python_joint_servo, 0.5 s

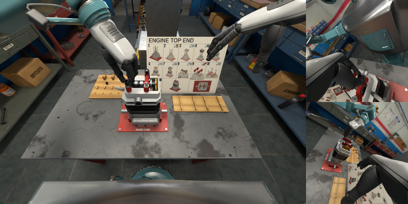R joints 124 67 -79 117 115 -76 -4, 431 -216 329, 0 0 -100, 50 87 0, 96, tips 16 -12 123, 21 105 124, 4 106 126. L joints 112 36 -77 103 131 -83 -51, 404 77 286, 0 0 -100, 54 84 0, 4, tips 17 -32 124, 16 -58 125, 7 -45 62. Torso joints 213. Base. Head 0 55. Camera 181 0 495, 57 0 -82, 0 -100 0
right.servo_j([2.157, 1.172, -1.378, 2.047, 2.015, -1.324, -0.072])
right.gripper.move(0.096)
right.move_thumb(0.016, -0.012, 0.123)
right.move_index(0.021, 0.105, 0.124)
right.move_middle(0.004, 0.106, 0.126)
left.servo_j([1.952, 0.629, -1.352, 1.789, 2.293, -1.444, -0.898])
left.gripper.move(0.004)
left.move_thumb(0.017, -0.032, 0.124)
left.move_index(0.016, -0.058, 0.125)
left.move_middle(0.007, -0.045, 0.062)
torso.move(0.213)
base.move(0.000, 0.000, 0.000)
head.move(0.001, 0.959)

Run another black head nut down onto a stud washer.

right.move_thumb(0.016, -0.013, 0.123)
right.move_index(0.021, 0.106, 0.124)
right.move_middle(0.004, 0.107, 0.126)
left.servo_j([1.956, 0.637, -1.358, 1.790, 2.271, -1.411, -0.845])
left.gripper.move(0.007)
left.move_thumb(0.017, -0.031, 0.124)
left.move_index(0.016, -0.061, 0.125)
head.move(-0.001, 0.960)
